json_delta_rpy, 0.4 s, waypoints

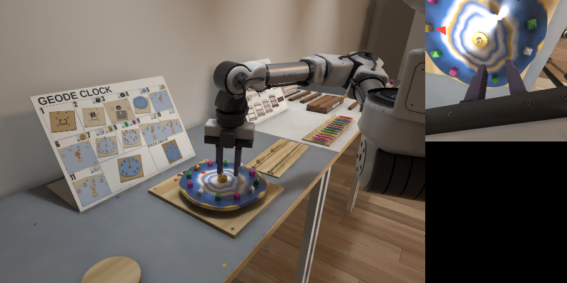R 566 60 101, 1 0 -100, -79 -62 0, 30. Base. Camera 127 479 426, 71 -59 -38, -64 -77 1

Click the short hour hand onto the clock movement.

{"arm": {"position": {"x": 59.7, "y": -143.7, "z": -0.3}, "rotation": {"roll": 0.1, "pitch": 0.0, "yaw": -19.5}, "grip": 0.29}, "base": {"forward": 0.1, "left": -0.2, "turn_left": 0.0}}
